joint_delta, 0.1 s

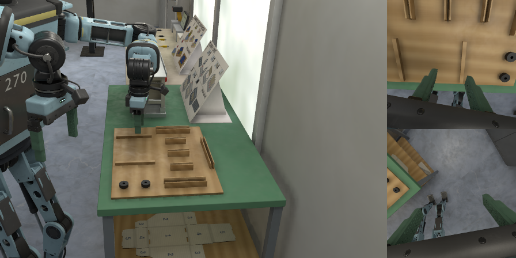R joints -21 135 30 107 124 -71 36, 425 -323 328, 0 0 -100, 0 -100 0, 110. L joints 90 41 -91 114 80 -87 89, 399 162 143, -1 1 -100, 27 -96 -1, 52. Torso joints 504. Base. Camera 930 -980 772, -25 86 -45, 95 31 5

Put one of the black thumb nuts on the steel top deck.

R500499500500500500500500 L484416497416480513582500 B500500500
